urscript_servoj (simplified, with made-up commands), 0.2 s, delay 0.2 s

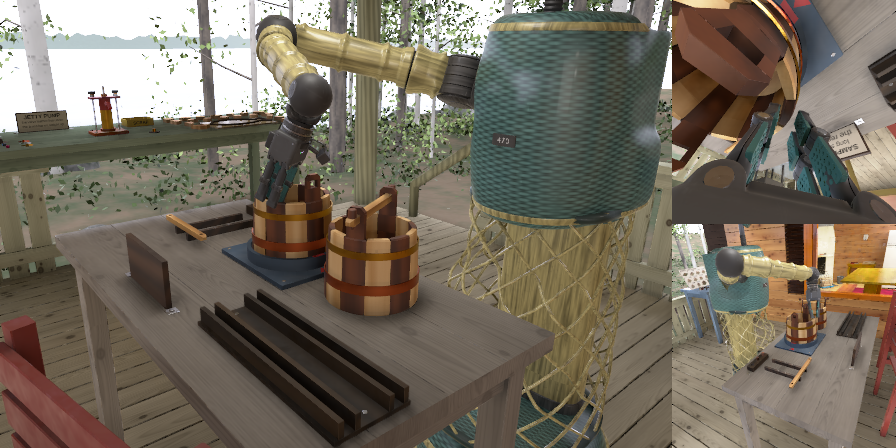R joints 110 48 66 119 -101 -90 -48, 688 -250 959, 21 -34 -92, 89 46 3, 22. Torso joints 624. Base. Camera 1326 688 1271, -63 -71 -32, -75 66 1
servoj([1.9166, 0.8423, 1.1502, 2.0745, -1.7712, -1.5700, -0.8304])
rq_move(204)
set_torso([0.624])
set_base([0.000, 0.000, 0.0000])

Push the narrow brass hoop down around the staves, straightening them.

servoj([1.9223, 0.8411, 1.1498, 2.0735, -1.7671, -1.5750, -0.8332])
rq_move(201)
set_base([0.000, 0.000, -0.0004])
